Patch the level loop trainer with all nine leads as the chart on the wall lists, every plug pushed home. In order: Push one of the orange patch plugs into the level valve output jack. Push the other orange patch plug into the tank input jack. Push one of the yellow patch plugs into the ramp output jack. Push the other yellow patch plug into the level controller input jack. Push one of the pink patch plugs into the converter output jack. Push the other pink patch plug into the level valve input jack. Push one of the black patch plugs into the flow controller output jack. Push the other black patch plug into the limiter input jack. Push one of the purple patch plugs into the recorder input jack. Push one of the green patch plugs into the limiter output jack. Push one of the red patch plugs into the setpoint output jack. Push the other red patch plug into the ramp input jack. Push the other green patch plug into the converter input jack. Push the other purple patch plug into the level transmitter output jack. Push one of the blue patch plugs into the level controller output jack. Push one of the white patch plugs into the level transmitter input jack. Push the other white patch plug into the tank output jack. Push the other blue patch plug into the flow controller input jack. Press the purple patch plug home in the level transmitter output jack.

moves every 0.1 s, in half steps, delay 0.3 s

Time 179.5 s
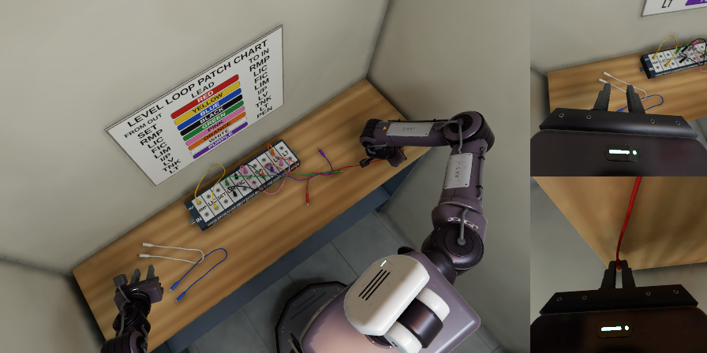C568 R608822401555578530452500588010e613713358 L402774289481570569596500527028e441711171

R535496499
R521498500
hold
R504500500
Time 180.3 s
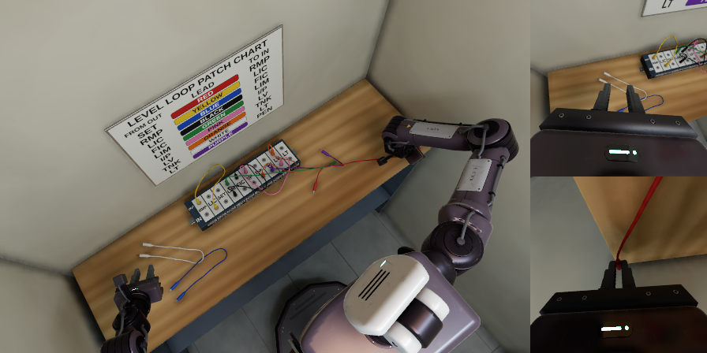C568 R621821401555578530452500588010e626712352 L402774289481570569596500527028e441711172

R501486498503502502500
R501470498509504505500
R502444497520510514500
R499422497530518524500
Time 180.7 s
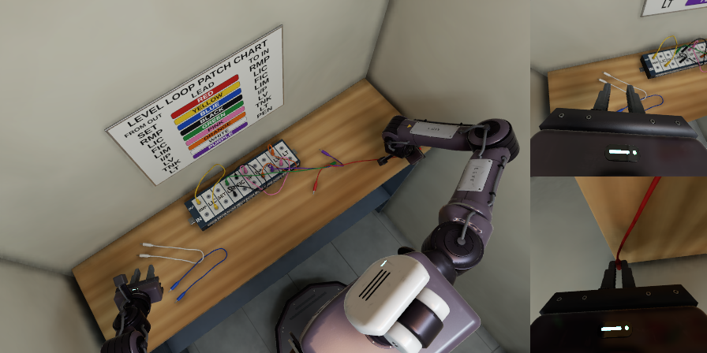C568 R622821401555578530452500588010e626712352 L402774289481570569596500527028e441711172

R499408497536522530500
R499404497538524534500
R498404499538524538500
R498404499536524542500
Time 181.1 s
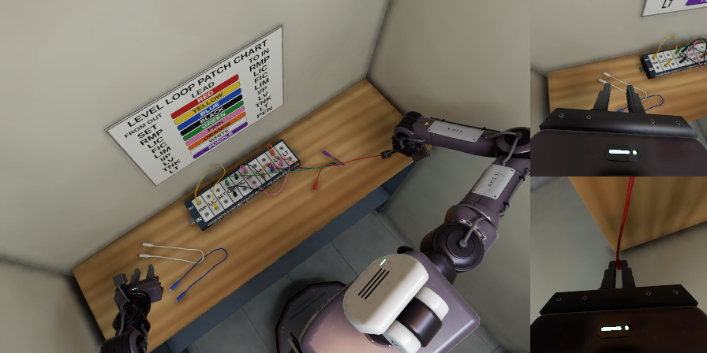C568 R621807401548579538462479590010e638708344 L402774289481570569596500527028e441711172

R497404501535524543500e554528399
R498402499532524544500
R497402498530522545500
R499404497528522548500e515538421
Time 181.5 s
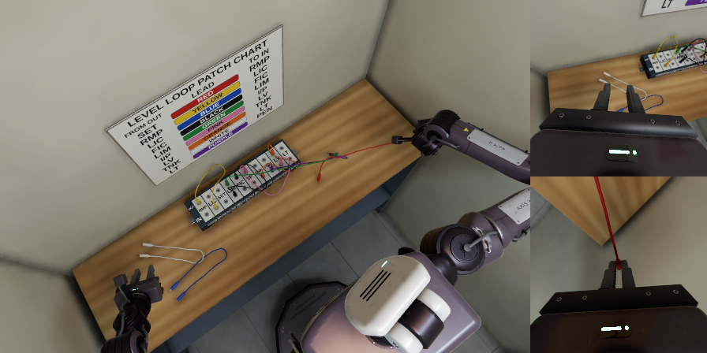C568 R621786401533578553490447584010e654709323 L402774289481570569596500527028e441711172

R498402499527522550500e509542432
R497402498524520551500e504536445
R498402496521520551500e498532460
R498402496517518554500e499516465
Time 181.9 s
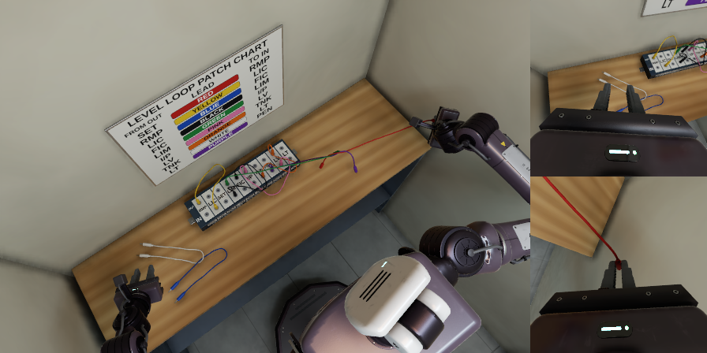C568 R620768401518574565521433571010e661717303 L402774289481570569596500527028e441711172

R498402496515516555500e504498470
R498402496515516555500e502496476
R498400496512516555500e501506487
R498400496511512557500e500498488
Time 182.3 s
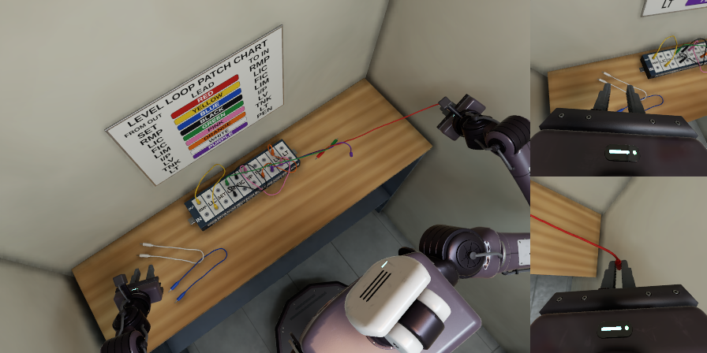C568 R619743400499565576561440552010e661724292 L402774289481570569596500527028e441711172

R498400496508510558500
R497400494504510558500
R499396495503508550500e504482509
R500398493502504540500e508456502
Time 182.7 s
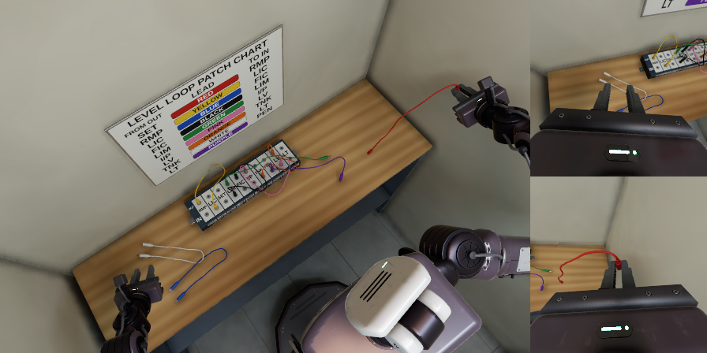C568 R618724399484555582584463541010e661723288 L402774289481570569596500527028e441711172

R500408493500502523500e510442499
R501424494501500510500e508440498
R500446496e504454500
R500466496e502470504
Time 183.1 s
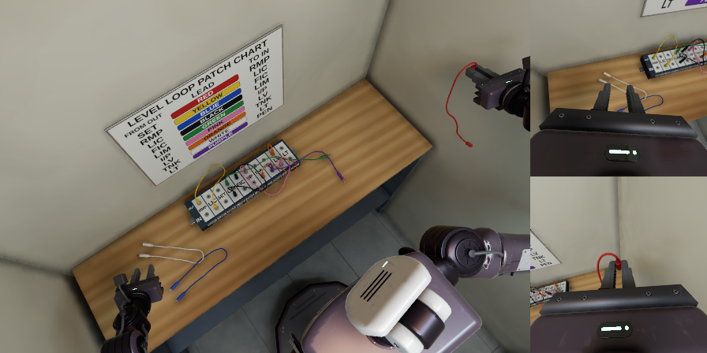C568 R618700398469543585594499535010e662719289 L402773289481570569596500527028e441711172

R501482498
R503494499
R504498498
hold
